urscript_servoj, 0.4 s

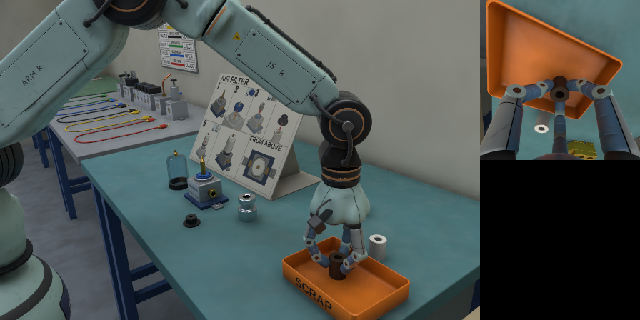R joints 35 37 84 7 50 -121, 448 -325 36, 0 0 -100, 14 99 0, 24, tips 0 -20 146, 17 10 146, -18 10 146. Torso joints 205. Base. Camera 19 -712 439, 50 79 -35, 83 -55 -6
servoj([0.6026, 0.6542, 1.4721, 0.1309, 0.8670, -2.1054])
rq_move(212)
set_thumb([0.000, -0.020, 0.146])
set_index([0.017, 0.010, 0.146])
set_middle([-0.018, 0.010, 0.146])
set_torso([0.205])
set_base([0.000, 0.000, 0.0000])

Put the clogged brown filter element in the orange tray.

servoj([0.6026, 0.6535, 1.4718, 0.1303, 0.8694, -2.1047])
rq_move(204)
set_thumb([0.000, -0.023, 0.146])
set_index([0.020, 0.012, 0.146])
set_middle([-0.021, 0.012, 0.146])
set_base([0.000, 0.000, 0.0001])
